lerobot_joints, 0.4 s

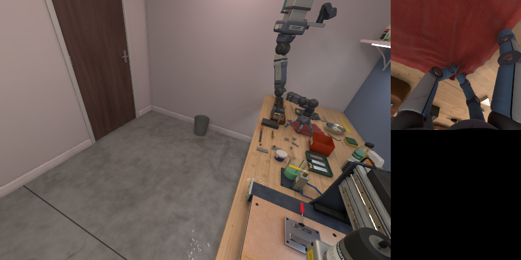R joints 54 14 85 -1 -98 69, 228 -308 817, 0 0 -100, -52 -85 0, 2, tips 0 -7 147, 99 0 140, 0 11 147, -100 0 140. Torso joints 538. Base. Camera -706 -1451 1503, 5 83 -56, 100 1 10
{"j1.pos": 53.6, "j2.pos": 13.6, "j3.pos": 84.7, "j4.pos": -0.8, "j5.pos": -98.2, "j6.pos": 68.7, "grip.pos": 1, "thumb_x.pos": 0.0, "thumb_y.pos": -7.4, "thumb_z.pos": 147.3, "index_x.pos": 99.0, "index_y.pos": 0.0, "index_z.pos": 140.4, "middle_x.pos": -0.2, "middle_y.pos": 10.5, "middle_z.pos": 147.0, "ring_x.pos": -99.7, "ring_y.pos": 0.0, "ring_z.pos": 139.6, "t1.pos": 537.8, "forward.pos": 0.0, "left.pos": 0.0, "turn_left.pos": 0.0}

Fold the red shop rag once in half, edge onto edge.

{"j1.pos": 51.9, "j2.pos": 13.8, "j3.pos": 87.7, "j4.pos": -0.6, "j5.pos": -101.5, "j6.pos": 70.3, "grip.pos": 0, "thumb_x.pos": 0.0, "thumb_y.pos": 2.9, "thumb_z.pos": 142.0, "index_x.pos": 90.9, "index_y.pos": 0.0, "index_z.pos": 144.7, "middle_x.pos": -0.3, "middle_y.pos": -3.6, "middle_z.pos": 139.9, "ring_x.pos": -89.9, "ring_y.pos": 0.0, "ring_z.pos": 145.1, "t1.pos": 537.6, "forward.pos": 0.0, "left.pos": 0.2, "turn_left.pos": 0.0}
